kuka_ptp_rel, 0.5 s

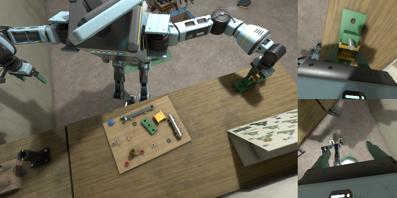R joints 140 77 -80 126 113 -111 54, 353 -355 247, 0 0 -100, 0 -100 0, 110. L joints 123 123 -94 72 88 -88 75, 88 804 60, 0 0 -100, 82 58 0, 51. Torso joints 380. Base. Camera 705 358 973, -40 -14 -91, -16 98 -8

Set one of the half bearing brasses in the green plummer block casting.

L: PTP_REL {A1 0.70, A2 -0.04, A3 -2.38, A4 -0.13, A5 0.19, A6 1.83, A7 0.00}
L: GRIP(41.6)
